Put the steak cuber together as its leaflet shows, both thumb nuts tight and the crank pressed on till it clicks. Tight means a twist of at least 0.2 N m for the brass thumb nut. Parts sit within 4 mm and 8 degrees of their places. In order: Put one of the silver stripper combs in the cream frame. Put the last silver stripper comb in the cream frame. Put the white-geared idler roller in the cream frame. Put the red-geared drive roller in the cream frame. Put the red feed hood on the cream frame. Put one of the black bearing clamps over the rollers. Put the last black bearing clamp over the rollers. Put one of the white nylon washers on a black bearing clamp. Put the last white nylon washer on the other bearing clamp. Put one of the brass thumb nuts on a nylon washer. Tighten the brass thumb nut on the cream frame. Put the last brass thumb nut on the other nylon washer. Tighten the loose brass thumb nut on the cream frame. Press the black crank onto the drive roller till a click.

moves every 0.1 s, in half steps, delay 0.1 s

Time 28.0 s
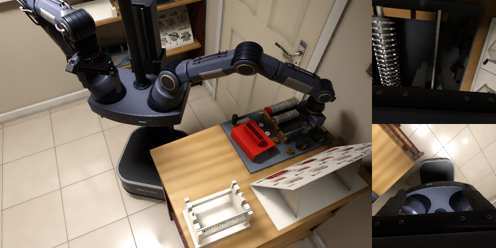C552 R428651415500600500402500521110e374601471 L623728423500600500536500407024e551639434

hold
hold
L498498502500500500476
hold
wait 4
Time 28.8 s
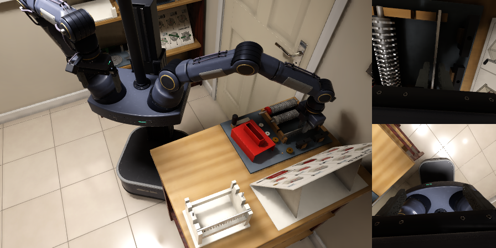C552 R428651415500600500402500521110e374601471 L623728423500600500536500407009e551639434

hold
hold
L498468500
L496440498
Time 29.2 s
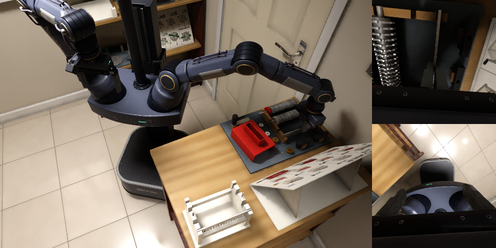C552 R428651415500600500402500521110e374601471 L623728423500600500536501407003e551639434

L474426483
L448434465
L428446447
L419460440
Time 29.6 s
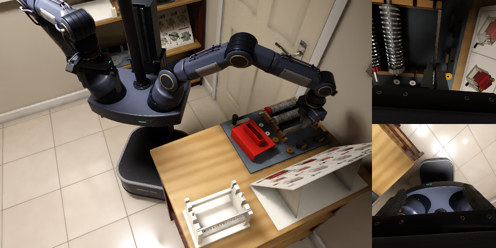C552 R428651415500600500402500521110e374601471 L616714418500600500536500407003e545631434

L415472438
L415476440
L413474439500502500500
L413474437
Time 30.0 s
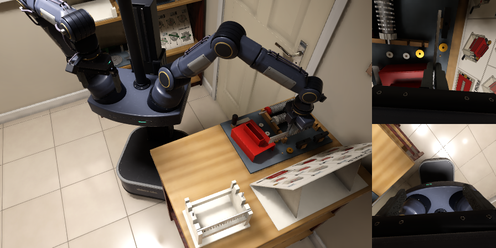C552 R428651415500600500402500521110e374601471 L598708404500600500536500407003e533620434

L415476438
L415476436
L415474436
L413474437
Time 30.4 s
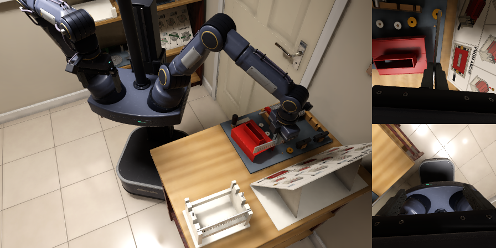C552 R428651415500600500402500521110e374601471 L580704390501600501535500406003e524614435

L413474439
L413476439
L413476437498502502500
L415476438
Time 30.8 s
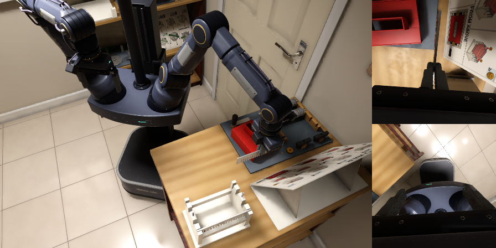C552 R428651415500600500402500521110e374601471 L562699377500600501535500406003e518611435

L413474437
L415474436e486504481
L415476438
L415476438
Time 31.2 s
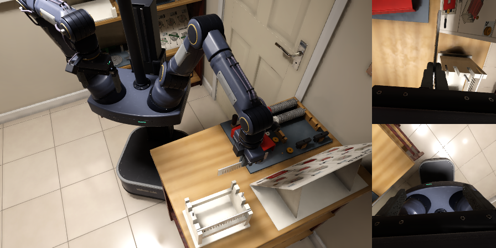C552 R428651415500600500402500521110e374601471 L544694363500600500535500406003e515611432

L411478437
L413484437
L422500442
L433518453
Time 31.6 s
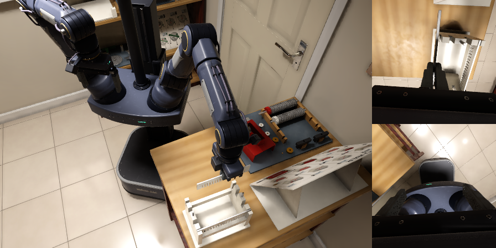C552 R428651414500600500402500521110e374601471 L526691349500600500535500406003e510613424

L457534472
L483540492
L498528502
hold
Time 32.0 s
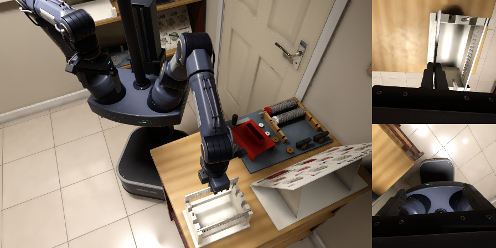C552 R428651415500600500402500521110e374601471 L519698344500600500534500406003e506616418

hold
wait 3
L500502502
L500506502
L498508502
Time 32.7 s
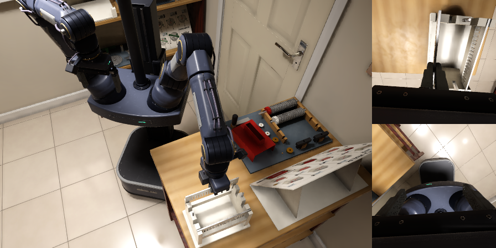C552 R428651415500600500402500521110e374601471 L519699344500600500534500406003e506616417

L498508502
L498508502
L498508502
L498508502
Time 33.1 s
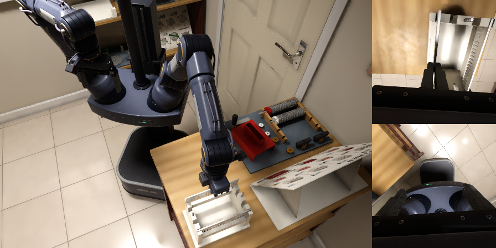C552 R428651415500600500402500521110e374601471 L519702344500600500535500406003e506617417

L500508502
L500508502
L498508502
L498508502
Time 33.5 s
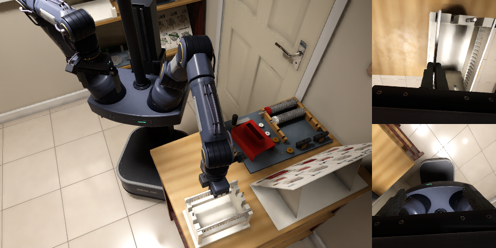C552 R428651415500600500402500521110e374601471 L519704344500600500534500406003e507617416

L498508502
L500508502
L500508502
L500508502
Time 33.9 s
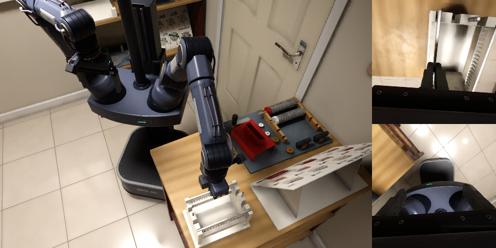C552 R428651415500600500402500521110e374601471 L519706344500600500534500406003e506618415

L498508502
L498508502
L498508502
L500508502
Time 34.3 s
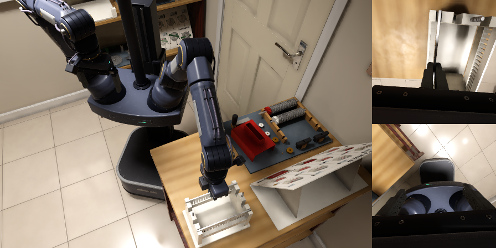C552 R428651415500600500402500521110e374601471 L519709344500600500534500406003e507618415

L500506502
L498504502
hold
hold
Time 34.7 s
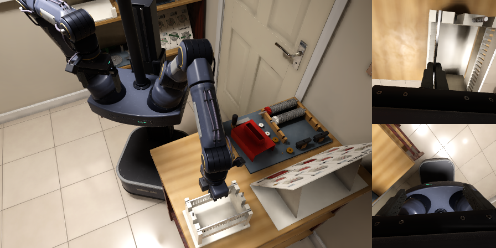C552 R428651415500600500402500521110e374601471 L519710344500600500534500406003e506619414

L498498502500500500500
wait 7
L498498502500500500513
hold
hold
hold
hold
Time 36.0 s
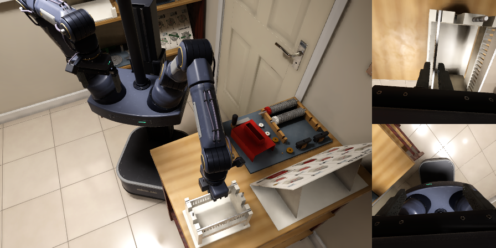C552 R428651415500600500402500521110e374601471 L519710344500600500534500406016e506619414

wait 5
L500498504
hold
hold
hold
L498468502
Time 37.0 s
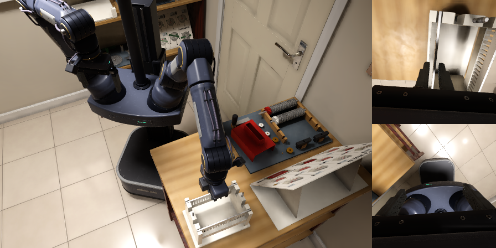C552 R428651415500600500402500521110e374601471 L519710344500600500534500406016e507619414

L501444506500500500536
L523442530
L548460557
L564482576
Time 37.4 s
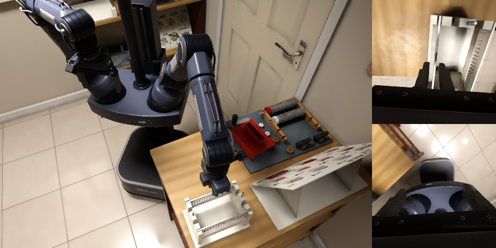C552 R428651414500600500402500521110e374601471 L521702346500600500534500406024e507616418

L569502581
L571512583
L573514585
L571514583
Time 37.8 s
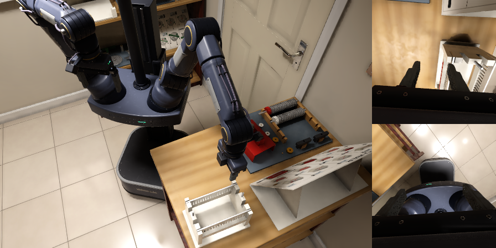C552 R428651415500600500402500521110e374601471 L536701362500600500534500406052e513611430

L571516585
L571514583
L571514583
L571514585
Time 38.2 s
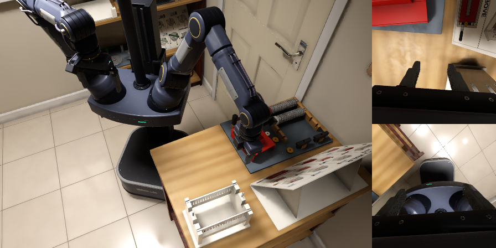C552 R428651415500600500402500521110e374601471 L551705380500600500534500406052e516608439

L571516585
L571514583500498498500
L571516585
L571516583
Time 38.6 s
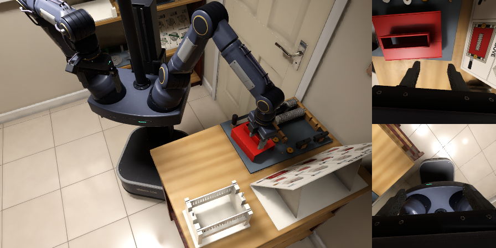C552 R428651415500600500402500521110e374601471 L567709397500600500535500406052e519608443

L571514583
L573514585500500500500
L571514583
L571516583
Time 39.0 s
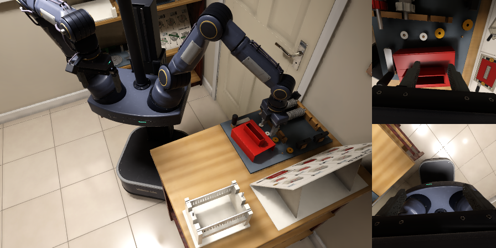C552 R428651415500600500402500521110e374601471 L582712415500600500535500406052e523610443

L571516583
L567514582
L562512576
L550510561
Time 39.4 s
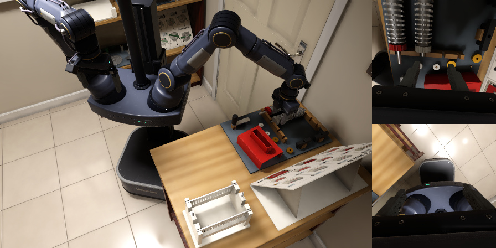C552 R428651415500600500402500521110e374601471 L598716432499600500535500406052e532616441

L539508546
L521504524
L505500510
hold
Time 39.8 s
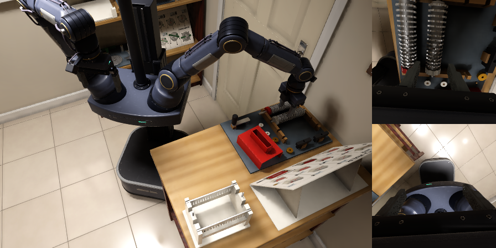C552 R428651415500600500402500521110e374601471 L606718442500600500535500406052e538621441

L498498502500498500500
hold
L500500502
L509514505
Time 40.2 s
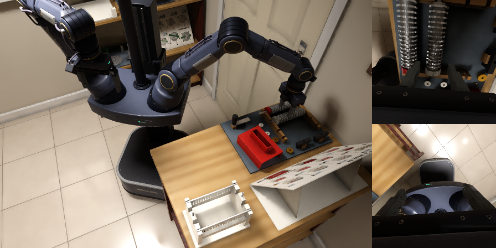C552 R428651415500600500402500521110e374601471 L606718442500600500536500407052e538621441

L519532508
L525544511
L527544511
L523538512500500498500
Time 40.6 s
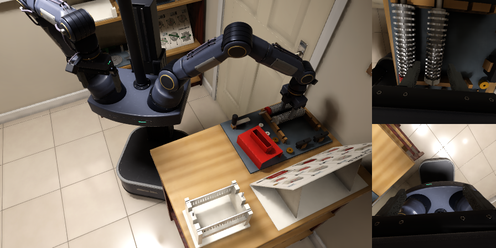C552 R428651415500600500402500521110e374601471 L610724443499600500536500407052e543626440

L519532510
L511518507
hold
hold
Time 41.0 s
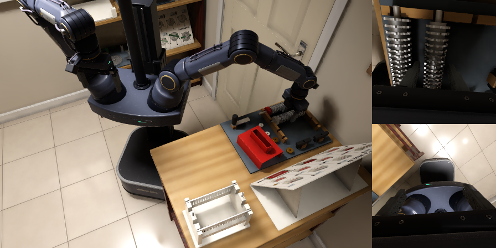C552 R428651415500600500402500521110e374601471 L614731445500600500536500407052e548631439

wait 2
L498498500500500500460
L498498500500500500460
L498498502500500500460
L500498502
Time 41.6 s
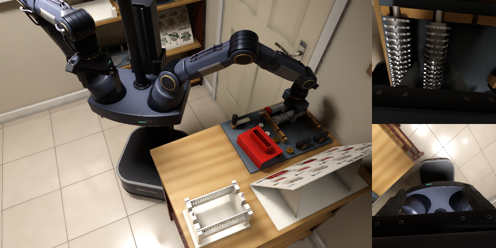C552 R428651415500600500402500521110e374601471 L614731445500600500536500407048e548631439

L500498502500500500460
hold
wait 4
L498468500
L498434498
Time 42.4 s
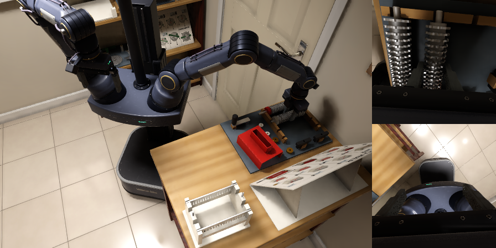C552 R428651415500600500402500521110e374601471 L614731445500600500536500407037e548632439

L489408489498500498500
L475400474494500497500
L456422448490500497500
L442442424487500495500
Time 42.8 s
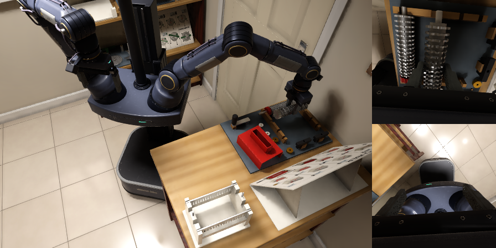C552 R428651415500600500402500521110e374601471 L612716442501600499536498407037e541623441

L433460414485500495500
L431464413483500496500
L431466413483502496500
L431466413483502494500
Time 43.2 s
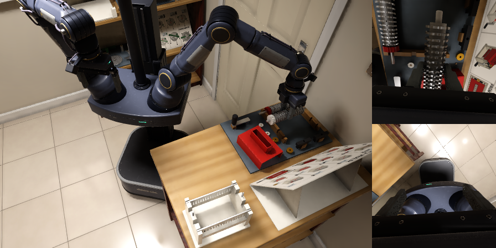C552 R428651415500600500402500521110e374601471 L599706425505599488536487408037e528612445

L431466413483500494500
L431466411483500496500
L431466413483500496500
L431466413483502494500
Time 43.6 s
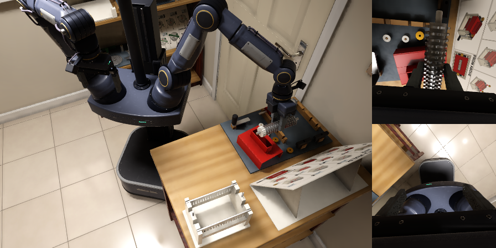C552 R428651415500600500402500521110e374601471 L585700405509597477535475409037e519606452

L431464413483502494500
L433464414483500494500
L431466413483500494500
L431466415483500496500
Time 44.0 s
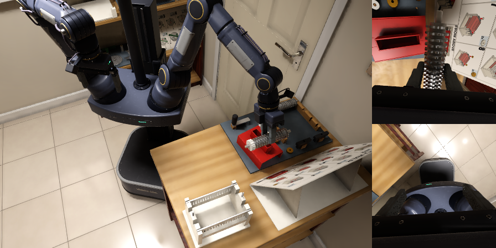C552 R428651415500600500402500521110e374601471 L570694386513593466533463413037e515604458

L429464413481502496500
L431464415483502494500
L431464413483500494500
L431464415483500494500
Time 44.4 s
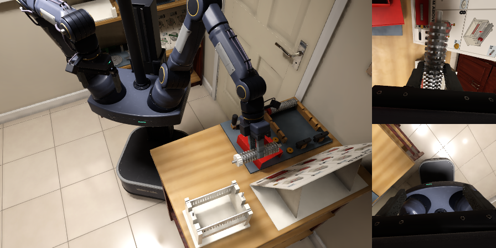C552 R428651415500600500402500521110e374601471 L556688367517588455530452418037e515604458

L431466415483500494500
L431468415483500496500
L429474413481502496500
L429484413481502494500
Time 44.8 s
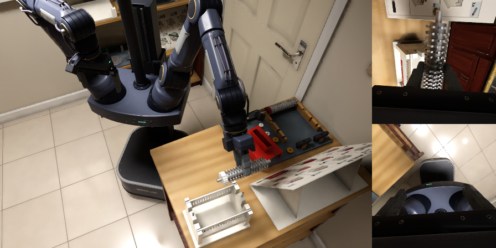C552 R428651415500600500402500521110e374601471 L541681348521581445528442424037e515605451

L431506417483500494500
L438532428485500495500
L461564454490500497500e483518433
L482584482
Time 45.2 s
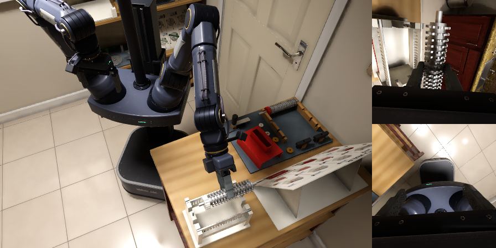C552 R428651414500600500402500521110e374601471 L527683329523574436526432431037e512607438

L498582500
L499558506
L501530508
hold
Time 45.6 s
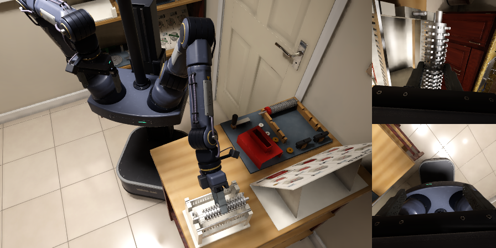C552 R428651414500600500402500521110e374601471 L525700326523572435525431432037e508610428

hold
hold
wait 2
L498496502
L498502504
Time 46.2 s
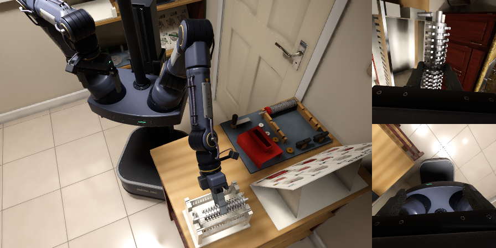C552 R428651415500600500402500521110e374601471 L525701327524572435525431432037e507611427

L498506504498502498500
L500506504
L498506502
L498506502
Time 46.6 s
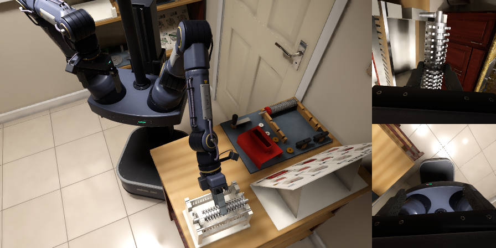C552 R428651414500600500402500521110e374601471 L525703327523572434524430432037e506611426

L496506502
L498506504
L498506504
L498506504e483504488
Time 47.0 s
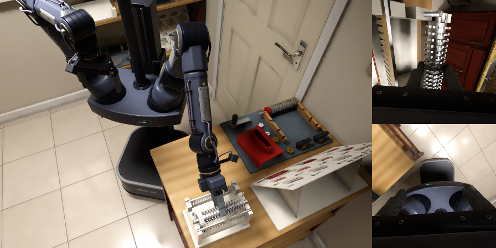C552 R428651414500600500402500521110e374601471 L525706327523572435524431432037e504611424

L498506502e479504488
L498504502e479504488
L500504502e481504488
L498506502e480504486
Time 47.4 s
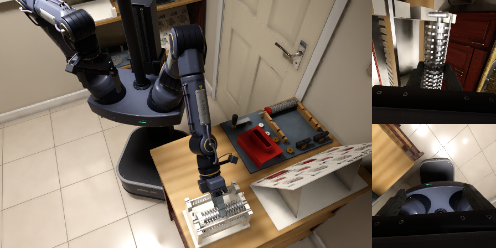C552 R428651414500600500402500521110e374601471 L525708327523572435524431432037e500612422

L498506502e478506486
L498504502e481506488
L498506504e483506488
L498506504e485506487
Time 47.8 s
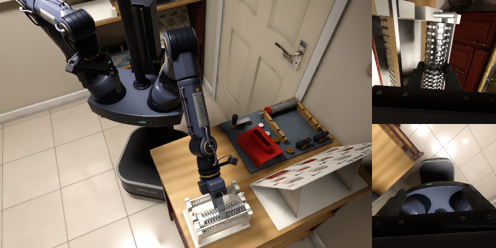C552 R428651415500600500402500521110e374601471 L525711327524572435524431432037e496613419

L498510502502500502500e507508491
L498510502508498503500e544508501
L500506504510498503500e565508507
L500504504513500505500e563510506
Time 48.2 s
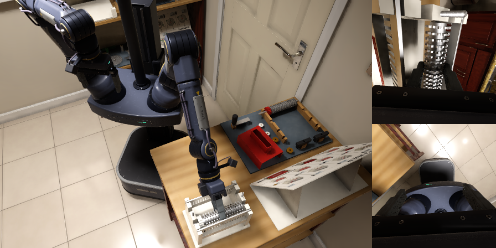C552 R428651414500600500402500521110e374601471 L525714327523574437525433430037e498614418

L500500502508500503500
L498498502
hold
hold
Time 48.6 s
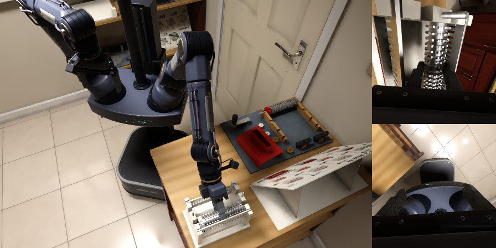C552 R428651415500600500402500521110e374601471 L525715327522579442527438426037e507615419

hold
L498498502500500502510
L498498502500500502505
L498498502500500500500
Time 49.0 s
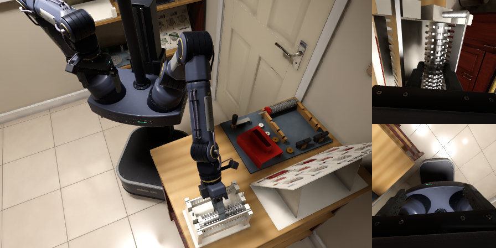C552 R428651415500600500402500521110e374601471 L525715327521579442527438426037e507615419

hold
hold
hold
hold
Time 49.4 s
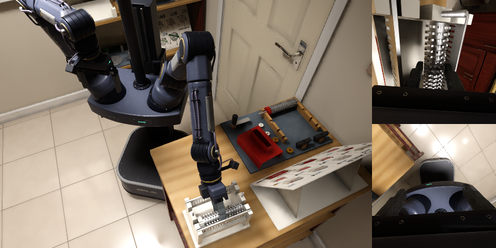C552 R428651414500600500402500521110e374601471 L525715327521579443527439426041e508616419

hold
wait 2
L497482510
L494466519
L492454521
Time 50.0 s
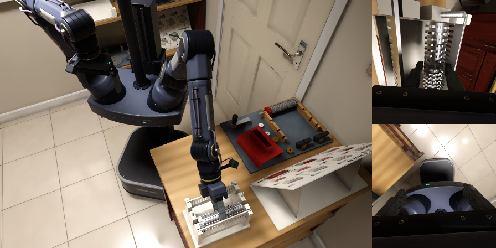C552 R428651414500600500402500521110e374601471 L525713328521579443527439426042e508615420

L494452519
L504440524502500502500
L520428536504500502510
L534438559508500503500
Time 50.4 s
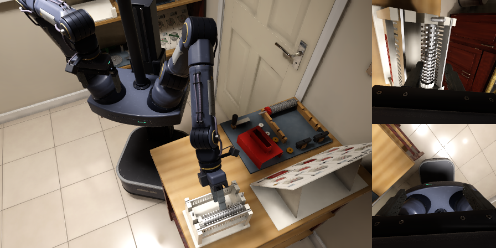C552 R428651414500600500402500521110e374601471 L525701333521580443528439425042e510610429

L544460580511500505500
L554480591513500505500
L556496595513500505500
L556508595515500505500
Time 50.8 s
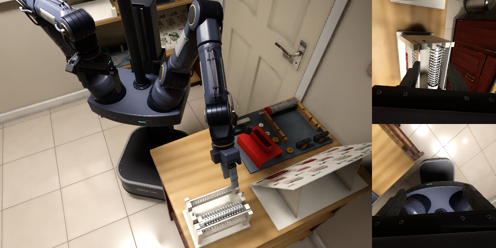C552 R428651415500600500402500521110e374601471 L535694349518584449529446421052e515606445

L556514593515500505500
L556518593515500505500
L556520595515498505500
L556520595513498505500
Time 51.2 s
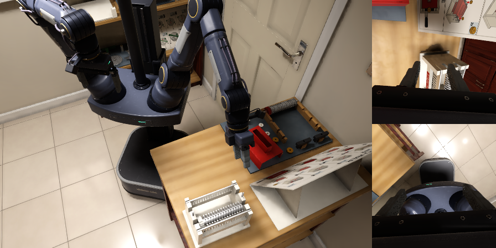C552 R428651414500600500402500521110e374601471 L547698369515590458531456416052e515604455

L556520595513500505500
L556522595515500505500
L554520593515500505500
L556520595515500505500
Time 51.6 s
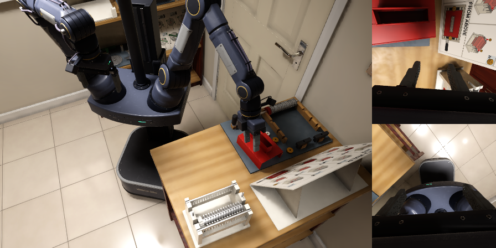C552 R428651415500600500402500521110e374601471 L560702389512594467533465412052e514603460

L556520595513500505500
L556522595515500505500
L554520593515500505500
L554520595513500505500
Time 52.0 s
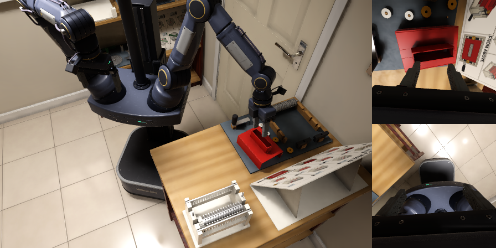C552 R428651415500600500402500521110e374601471 L572707408508597477534475409052e515603459

L556520597513500505500
L556520595514498503500
L554520591514498503500
L554518593515500505500
